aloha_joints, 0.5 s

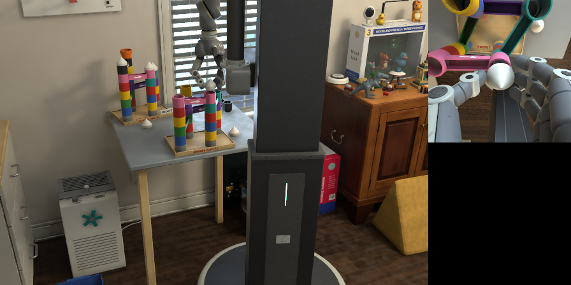R joints -75 24 -36 139 27 29 73, 319 229 1001, 0 0 -100, 32 -95 0, 42, tips 0 -32 176, 30 30 178, 0 33 178, -30 29 178. Torso joints 893. Base. Camera -1356 247 1526, 91 -2 -42, -2 -100 -1
[-1.310, 0.413, -0.630, 2.431, 0.469, 0.509, 1.283, 0.28, 0.000, -0.032, 0.176, 0.030, 0.030, 0.178, 0.000, 0.033, 0.178, -0.030, 0.029, 0.178, 0.893, 0.000, 0.000, 0.000]

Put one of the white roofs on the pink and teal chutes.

[-1.242, 0.462, -0.552, 2.430, 0.562, 0.450, 1.229, 0.18, 0.000, -0.031, 0.175, 0.030, 0.031, 0.178, 0.000, 0.029, 0.177, -0.030, 0.030, 0.178, 0.893, 0.000, 0.000, 0.000]
